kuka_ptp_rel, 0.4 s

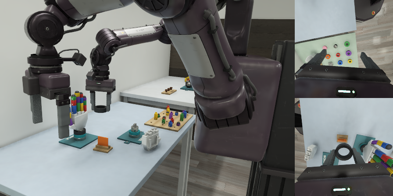R joints 127 18 -122 86 -73 36 -125, 533 -105 187, 0 0 -100, 99 14 0, 52. L joints 160 43 -147 105 -81 43 -163, 443 311 270, 0 -1 -100, -91 41 0, 110. Torso joints 625. Base. Camera 98 725 466, 27 -93 -24, -96 -29 5

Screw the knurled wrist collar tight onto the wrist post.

R: PTP_REL {A1 1.78, A2 16.10, A3 -1.24, A4 14.55, A5 -1.24, A6 -7.11, A7 8.59}
R: GRIP(43.0)
L: PTP_REL {A1 -0.03, A2 0.02, A3 -0.05, A4 -0.06, A5 0.02, A6 -0.02, A7 -0.07}
